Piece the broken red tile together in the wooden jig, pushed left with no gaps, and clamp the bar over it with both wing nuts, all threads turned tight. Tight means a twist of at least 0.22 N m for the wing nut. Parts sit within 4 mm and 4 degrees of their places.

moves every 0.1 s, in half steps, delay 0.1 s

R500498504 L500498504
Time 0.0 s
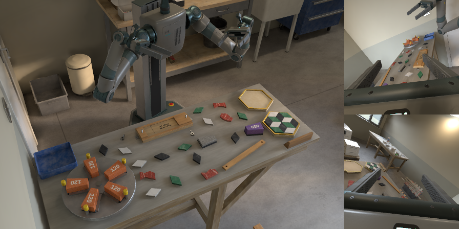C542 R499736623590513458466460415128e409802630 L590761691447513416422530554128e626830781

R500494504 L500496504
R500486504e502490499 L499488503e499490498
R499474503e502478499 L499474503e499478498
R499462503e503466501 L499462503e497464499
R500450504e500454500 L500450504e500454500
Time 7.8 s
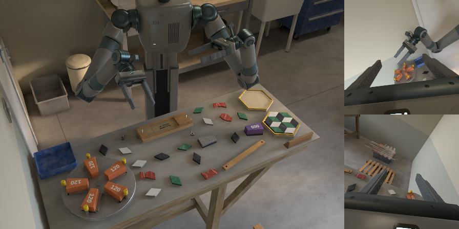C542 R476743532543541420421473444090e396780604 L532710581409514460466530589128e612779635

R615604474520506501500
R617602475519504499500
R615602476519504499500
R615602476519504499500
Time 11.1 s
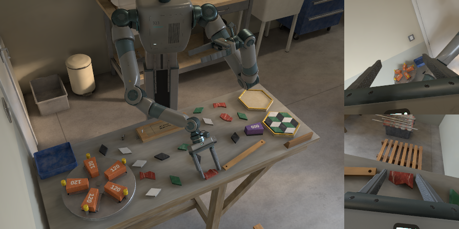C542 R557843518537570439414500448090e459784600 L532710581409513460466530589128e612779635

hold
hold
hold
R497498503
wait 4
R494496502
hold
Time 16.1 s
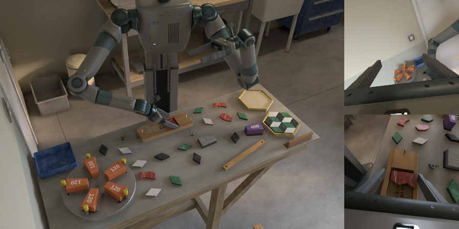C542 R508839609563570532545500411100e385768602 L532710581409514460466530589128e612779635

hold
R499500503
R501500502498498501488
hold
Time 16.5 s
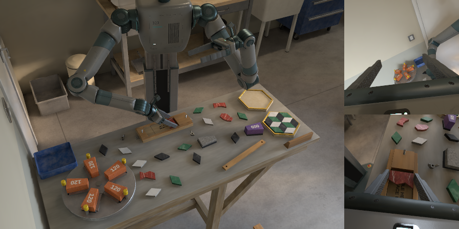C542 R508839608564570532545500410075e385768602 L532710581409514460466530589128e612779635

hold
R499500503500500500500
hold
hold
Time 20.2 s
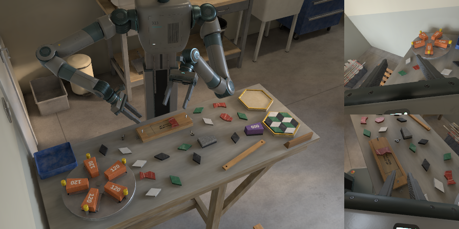C542 R462813584568572491488500401036e346741628 L508759548474552419409514538090e579788625

R403476450501542504500 L475592454524448506500e500390425
R380470440501550504500 L467612449527442509500e456414433
R357466432501556504500 L464624452526442511500e433446451
R349464428501558502500 L467624461522448513500e426476471
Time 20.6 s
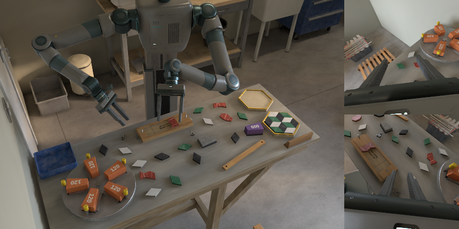C542 R447810576564574477466500406036e339733640 L503774540494561421401507513090e580771612

R349462428501558502500 L480604476515460511500e447488485
R353462431501558504500 L491578488510474509500e470488488
R353462431501556504500 L492552490e484478487
R353462431501554504500 L481540486503496503500e482470481
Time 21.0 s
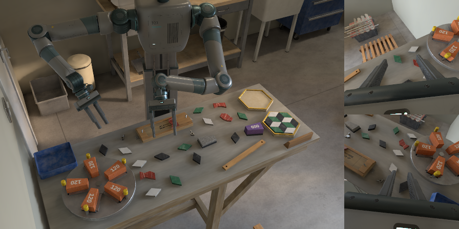C542 R417803561549575455432501427036e334724652 L498794534511570429401501485090e570767608

R349464433501550504500 L454546466e459452473
R347468434501548502500 L428564449e430436465
R350470435501544502500 L414584435e402428465
R360476439501538502500 L411600432e380436474
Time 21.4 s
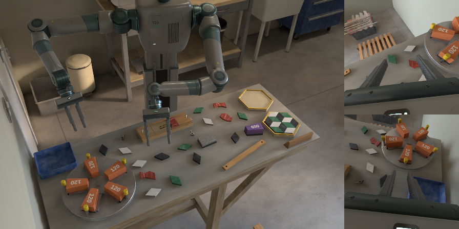C542 R390797548533576444413501450036e332719658 L490804527511570430401500484090e564760604

R391488453501528502500 L428614442e384476494
R425498469499520503500 L449622458e396516513
R462502485 L472608479e423528517
R485500495 L489582494e448524514
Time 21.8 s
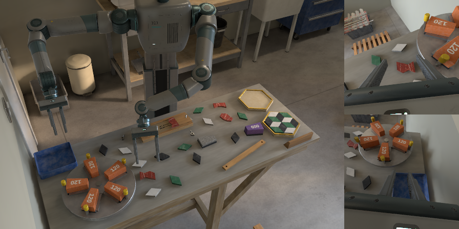C542 R371796540523577440406501465036e332719659 L477825517512570430401501484090e545754601

L499546503
L500520504
hold
hold
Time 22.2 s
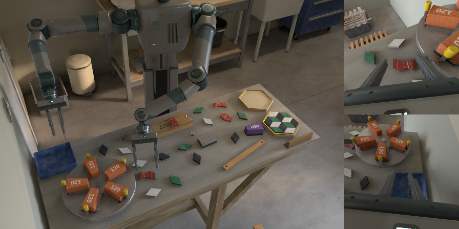C542 R370796539521577439406500466036e332719659 L477833517511570430401500484090e540756603

hold
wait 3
R508496503 L504496505
hold
hold
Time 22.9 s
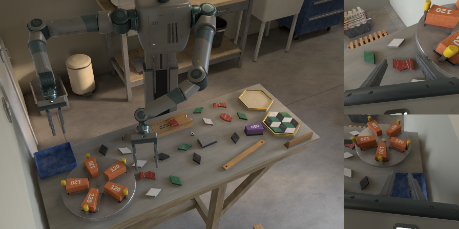C542 R371796539521577439406500466036e332719659 L476833517511571430401500485090e540757603

L501496504
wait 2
L503514497
L503534490
L504550488
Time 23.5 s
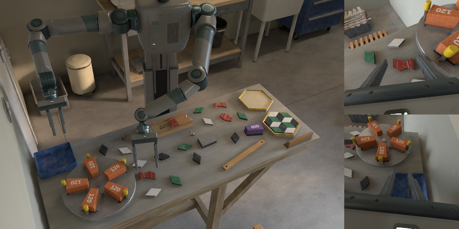C542 R371796539521577439406500466036e332719658 L477834517511570430401500485090e540757603

L503550490
L502534495
R503496503 L502518499
L503504501
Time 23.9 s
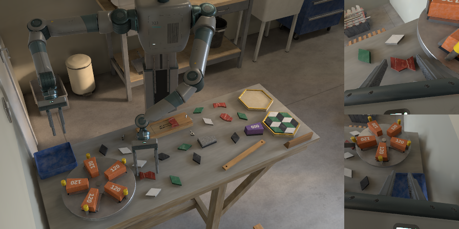C542 R371796539521577439406500466036e332719658 L477842514511571430401500485090e535762606

hold
hold
L501498504500500500475
hold
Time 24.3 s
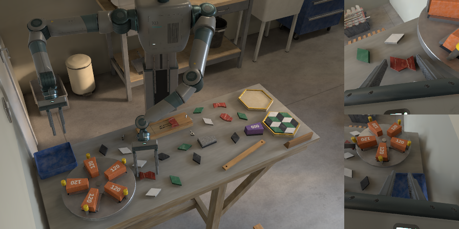C542 R371796539521577439406500466036e332719658 L477843514511570430401500485090e534762606

hold
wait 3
L504480505
L504462509500502500500
L508438525500512500500
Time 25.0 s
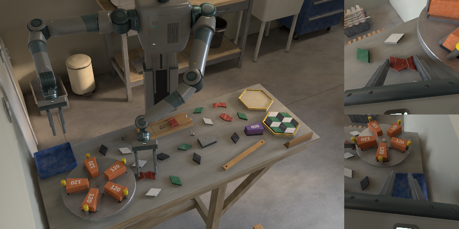C542 R371796539521577439406500466036e332719658 L477843515511571430401500485075e535762606

L511422545500520500500
L520422572500532500500
L526434597500538500500e634452479
L531452617500546500500e640458490
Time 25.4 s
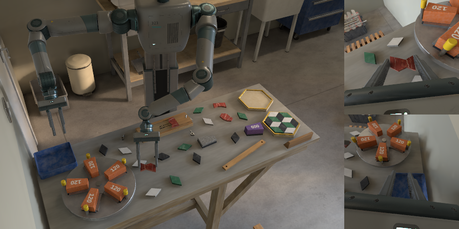C542 R371796539522576439406500466036e332719659 L478833519505570429400500493075e550755602

L534468635500554500500e643466502
L535484649502562499500e645472514
L536492658502566499500e643474523
L538496661502570499500e635474531
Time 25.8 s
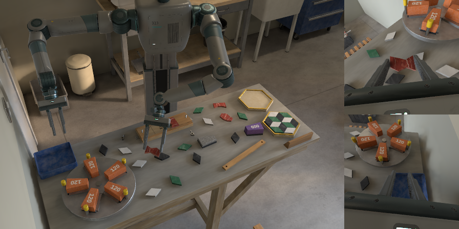C542 R371796539522576439406500466036e332719659 L483825543482570431403501526075e575749601

L539498663501570502500e633486542
L539502665501568502500e634516561
L540506667503566501500e628532574
L539512663500562500500e615538579
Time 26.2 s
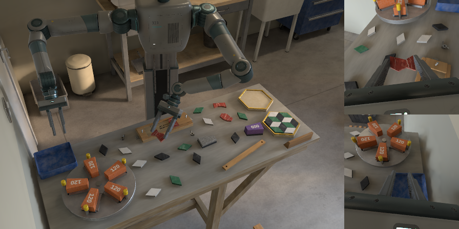C542 R371796539522577439406500466036e332719658 L490825570456570444422501562075e599747609

L539524652500556500500e598540580
L533536633501546502500e576542573
L523542592501532502500e549536554
L514538552501520502500e524526534
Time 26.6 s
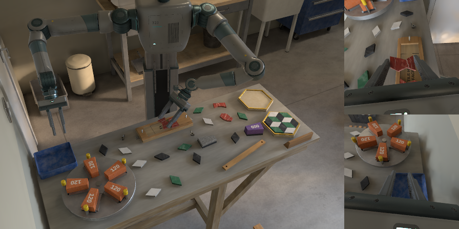C542 R371796540521576439406500466036e332719658 L496829597440571462447500585075e617755623

L507524523500510500500e508514514
hold
hold
hold
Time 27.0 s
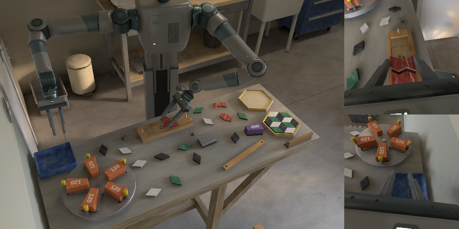C542 R371796539521577439406500466036e332719658 L497834603437570468455500589075e620758627

L503506503
L503512503
L503520503e501522513
L503520501e501524514
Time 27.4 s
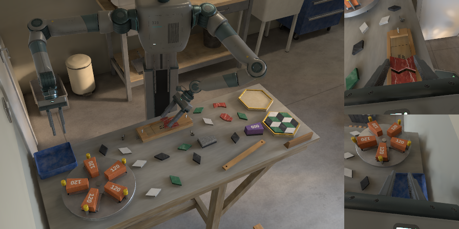C542 R371796539521577439406500466036e332719658 L498835603437570468455500589075e620759628

L505518502e504522516
L509512505e506516515
L511506506e508512516
L512504508e510510515
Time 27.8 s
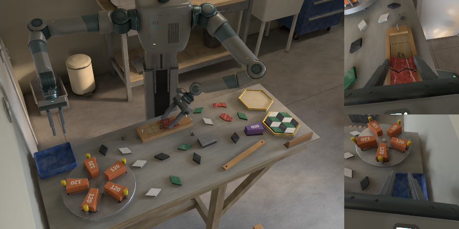C542 R371796539521577439406500466036e332719658 L498838603437570468455500589075e621763631

Le506506510
hold
hold
hold
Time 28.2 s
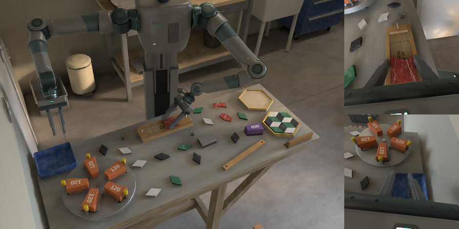C542 R371796539521577439406500466036e332719658 L499839604436570468455500589075e622765633

hold
L504500505500502500513
hold
hold
L501498504500500500500
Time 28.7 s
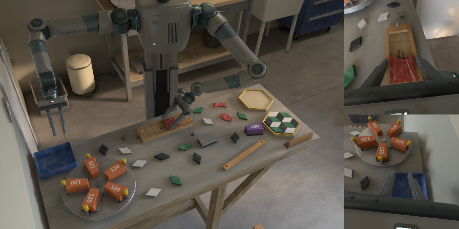C542 R371796539521577439406500466036e332719658 L499839604436570468455500589088e623764633

L501496502
L503482503e506500504
L512466504500498500500e517500517
L540446510501494497500e544500545
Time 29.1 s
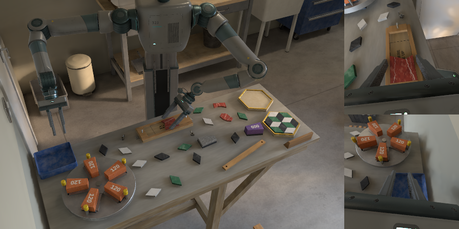C542 R371796539521577439406500466036e332719658 L500838604436570468455500589088e623764633

L575434516501488497503e568494574
L612440518502482495500e591476593
L639456520502476495500e598458606
L654474519502474495500e596444613
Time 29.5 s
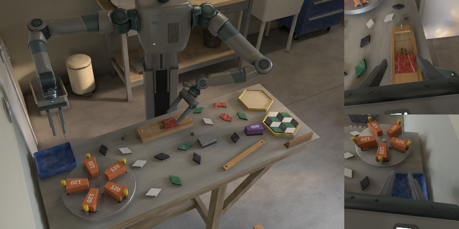C542 R371796539522577439406500466036e332719658 L510828606440572465450500586091e633763645

L657486517504472494500e589438617
L657496517504470494500e580436621
L661500520506468493500e569434625
L660502525506468493500e559434627
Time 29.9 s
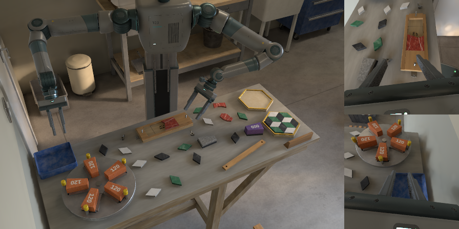C542 R371796540521576439406500466036e332719658 L534825609448574458438500578091e649753665

L661500531506468493500e548430627
L655502540507468495500e539428626
L650508548507470495500e530428624
L639518557507472495500
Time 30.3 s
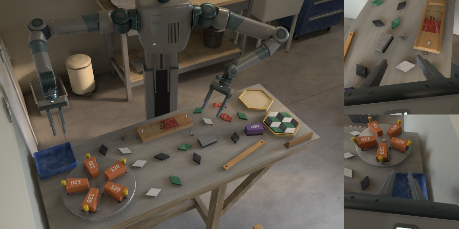C542 R371796540522576439406500466036e332719658 L562825613459578452424500565091e659740689

L622528559505476496500
L586534550503484497500
L550534534503490497500
L522524517
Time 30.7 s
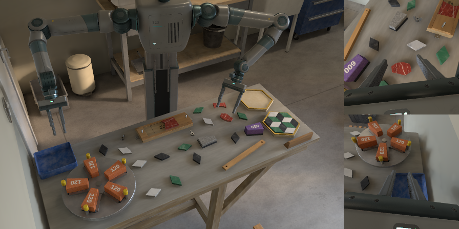C542 R371796540521576439406500466036e332719658 L587830624470580449414500551091e661731707

hold
hold
hold
hold
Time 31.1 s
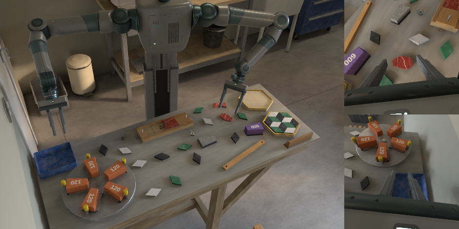C542 R371796539521577439406500466036e332719658 L590833626471581449413500549091e661730708

hold
hold
L498500501
hold
hold
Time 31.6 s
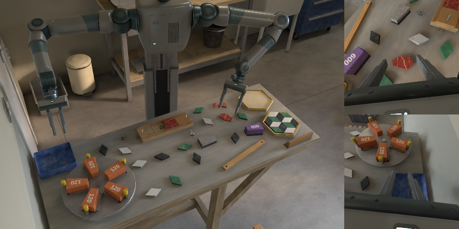C542 R371796539521577439406500466036e332719658 L590833626471581449413500549091e661731708

hold
L499508498
L498518494
L497528493498500501500e497526488
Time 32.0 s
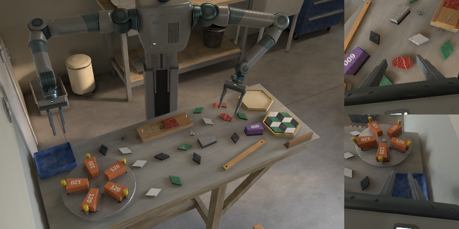C542 R371796540521577439406500466036e332719658 L589834626471581449413500549091e661731707

L497534493e494538496
L495538493e494544500
L496536495e492544501
L499530498e493536503
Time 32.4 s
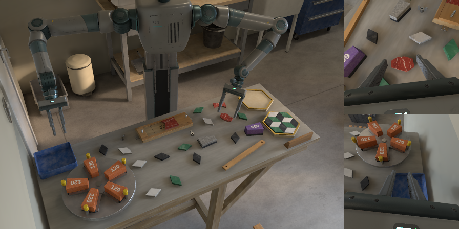C542 R371796539521577439406500466036e332719658 L589840624471581449413500549091e660737706

L500522500
hold
hold
L501500502
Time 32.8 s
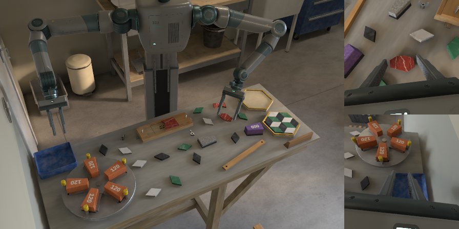C542 R371796539521577439406500466036e332719658 L588843623471581448413500549091e659742706

L501500502500500500474
hold
hold
L501500502
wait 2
L498484501
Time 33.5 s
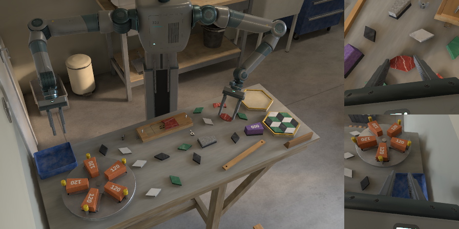C542 R371796540521577439406500466036e332719658 L588844623471581448413500549075e659742706

L493466498
L476436482500504500500
L454416465500510500500
L417418453500518500500
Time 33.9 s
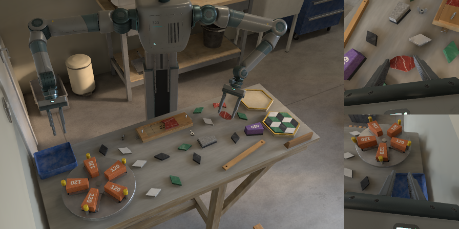C542 R371796540521577439406500466036e332719658 L586837621471581449413500550075e660740706

L384436451501522502500
L361460454499524503500e472578395
L352476457498526501500
L346488464498528501500
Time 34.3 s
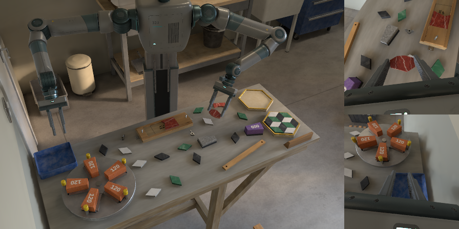C542 R371796539521577439406500466036e332719658 L566827613464581453420500561075e658747694

L345494471500528500500e432590366
L343496474500528500500e420584364
L344496476500528500500e410574366
L344498476500528500500e401566369
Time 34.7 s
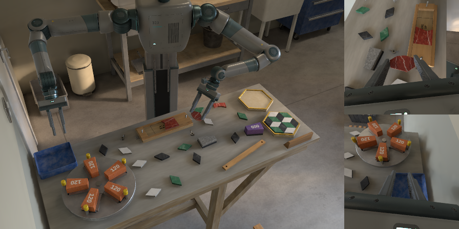C542 R371796539521577439406500466036e332719658 L539826606457581460432500573075e647763671

L344500480500528500500e392558373
L346502479498526501500e384550380
L346508481499524503500e380544392
L356518484501522502500
